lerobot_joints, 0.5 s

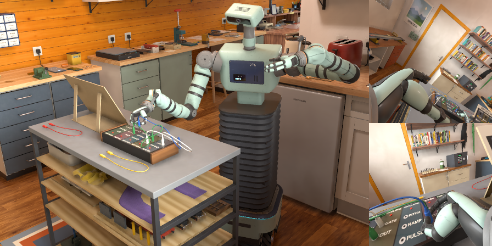R joints 34 13 29 101 30 -75 81, 621 -396 83, 72 41 -56, 50 -87 0, 2, tips 15 27 90, 15 47 92, 6 38 53. L joints 56 80 -16 108 128 -47 84, 515 186 380, -3 -98 -18, -99 1 13, 81, tips 13 10 103, 18 -89 104, 3 -89 105. Torso joints 190. Base. Camera 2167 454 748, -87 -35 -35, -36 93 -4
{"right_j1.pos": 33.6, "right_j2.pos": 12.7, "right_j3.pos": 28.8, "right_j4.pos": 101.4, "right_j5.pos": 30.4, "right_j6.pos": -75.1, "right_j7.pos": 81.3, "right_grip.pos": 3, "right_thumb_x.pos": 15.2, "right_thumb_y.pos": 27.0, "right_thumb_z.pos": 90.2, "right_index_x.pos": 15.5, "right_index_y.pos": 46.6, "right_index_z.pos": 91.7, "right_middle_x.pos": 5.6, "right_middle_y.pos": 37.5, "right_middle_z.pos": 52.8, "left_j1.pos": 56.1, "left_j2.pos": 80.2, "left_j3.pos": -16.4, "left_j4.pos": 108.5, "left_j5.pos": 128.0, "left_j6.pos": -47.2, "left_j7.pos": 84.3, "left_grip.pos": 100, "left_thumb_x.pos": 12.7, "left_thumb_y.pos": 10.3, "left_thumb_z.pos": 103.3, "left_index_x.pos": 17.8, "left_index_y.pos": -89.0, "left_index_z.pos": 104.3, "left_middle_x.pos": 3.4, "left_middle_y.pos": -89.5, "left_middle_z.pos": 105.3, "t1.pos": 189.9, "forward.pos": 0.0, "left.pos": 0.0, "turn_left.pos": 0.0}

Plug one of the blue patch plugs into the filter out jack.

{"right_j1.pos": 33.2, "right_j2.pos": 12.6, "right_j3.pos": 28.4, "right_j4.pos": 99.4, "right_j5.pos": 29.4, "right_j6.pos": -72.2, "right_j7.pos": 80.3, "right_grip.pos": 0, "right_thumb_x.pos": 15.5, "right_thumb_y.pos": 33.3, "right_thumb_z.pos": 87.4, "right_index_x.pos": 16.5, "right_index_y.pos": 40.3, "right_index_z.pos": 87.8, "right_middle_x.pos": 5.6, "right_middle_y.pos": 37.6, "right_middle_z.pos": 52.7, "left_j1.pos": 56.1, "left_j2.pos": 80.2, "left_j3.pos": -16.4, "left_j4.pos": 108.5, "left_j5.pos": 128.0, "left_j6.pos": -47.2, "left_j7.pos": 84.3, "left_grip.pos": 100, "left_thumb_x.pos": 12.7, "left_thumb_y.pos": 10.3, "left_thumb_z.pos": 103.3, "left_index_x.pos": 17.8, "left_index_y.pos": -89.0, "left_index_z.pos": 104.3, "left_middle_x.pos": 3.4, "left_middle_y.pos": -89.5, "left_middle_z.pos": 105.3, "t1.pos": 189.9, "forward.pos": 0.1, "left.pos": 0.2, "turn_left.pos": 0.0}
